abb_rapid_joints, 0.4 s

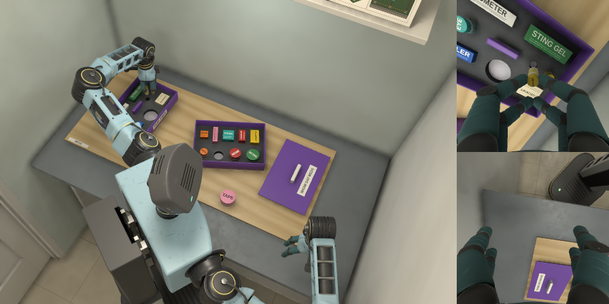R joints 79 67 -72 126 -89 99 105, 382 -237 200, 0 0 -100, -69 72 0, 112, tips 19 -66 131, 19 66 131, -19 66 131, -19 -66 131. L joints 53 110 -77 84 -75 69 34, 265 660 116, 0 1 -100, 48 88 1, 12, tips 19 14 130, 19 -14 131, -19 -6 128, -19 7 128. Torso joints 701. Base. Camera -90 -475 1555, 28 43 -86, 86 -50 3
T_ROB_R: MoveAbsJ [79.4,67.3,-72.4,126.4,-88.6,98.8,104.6], vmax, fine, tool0;
T_ROB_R: g_MoveTo 111.7;
T_ROB_R: Set_thumb [18.6,-65.9,131.2];
T_ROB_R: Set_index [18.6,65.7,131.2];
T_ROB_R: Set_middle [-18.6,65.7,131.2];
T_ROB_R: Set_ring [-18.6,-65.7,131.2];
T_ROB_L: MoveAbsJ [53.3,110.2,-77.1,84.3,-75.4,69.4,34.2], vmax, fine, tool0;
T_ROB_L: g_MoveTo 11.7;
T_ROB_L: Set_thumb [18.8,14.0,130.2];
T_ROB_L: Set_index [18.6,-13.8,130.7];
T_ROB_L: Set_middle [-18.6,-6.1,128.0];
T_ROB_L: Set_ring [-18.6,6.7,127.8];
Set_torso [700.9];
Set_base [0.0,0.0,0.0];

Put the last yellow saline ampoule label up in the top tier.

T_ROB_L: MoveAbsJ [52.2,107.1,-80.8,81.1,-73.4,65.2,32.3], vmax, fine, tool0;
T_ROB_L: g_MoveTo 0.0;
T_ROB_L: Set_thumb [18.8,6.9,127.5];
T_ROB_L: Set_index [18.6,-1.6,125.8];
T_ROB_L: Set_middle [-18.6,-2.6,126.4];
T_ROB_L: Set_ring [-18.6,3.2,126.2];
Set_base [-0.1,0.0,0.0];
